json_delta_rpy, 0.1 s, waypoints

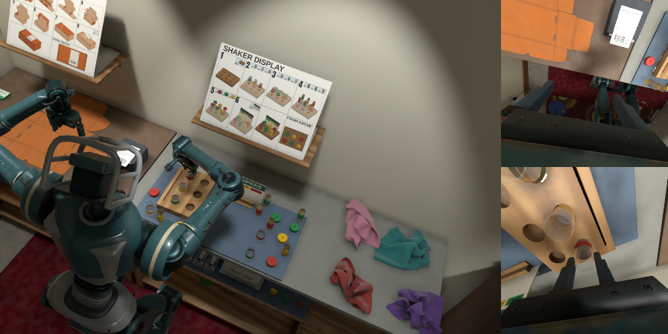R 542 -39 96, 25 -5 -97, 20 98 0, 34. L 332 361 302, 0 0 -100, 0 -100 0, 110. Base. Camera -507 -572 1566, 62 16 -77, 39 -91 12

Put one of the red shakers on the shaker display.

{"right": {"position": {"x": -0.1, "y": -0.1, "z": -3.0}, "rotation": {"roll": 0.1, "pitch": 0.0, "yaw": 0.0}, "grip": 0.24}, "left": {"position": {"x": 0.3, "y": -0.7, "z": -0.1}}, "base": {"forward": 0.4, "left": -0.3, "turn_left": 0.0}}
